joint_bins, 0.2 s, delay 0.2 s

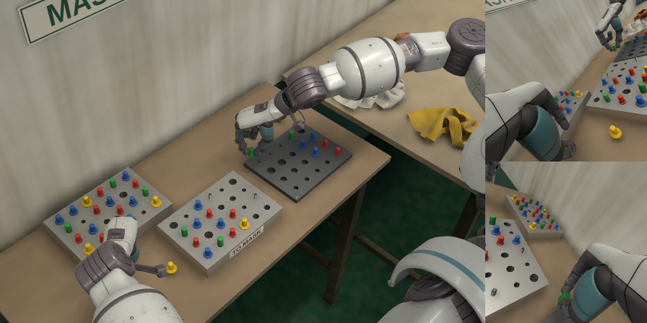R joints 136 26 -97 102 72 -54 44, 766 129 921, 4 4 -100, 75 66 6, 2, tips 21 40 153, 24 71 155, 9 54 84. L joints 77 101 -43 105 124 -41 -36, 649 566 943, 20 -11 -97, -84 49 -23, 11, tips 21 -36 153, 23 -80 155, 9 -54 93. Torso joints 284. Base. Camera -91 840 2031, 54 -43 -72, -61 -79 1

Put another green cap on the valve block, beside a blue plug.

128 110 129 119 124 125 138 0 128 128 128 128 128 128 128 128 128 128 128 128 128 128 128 128 23 128 128 128 128 128 128 128 128 128 128 128 128 128
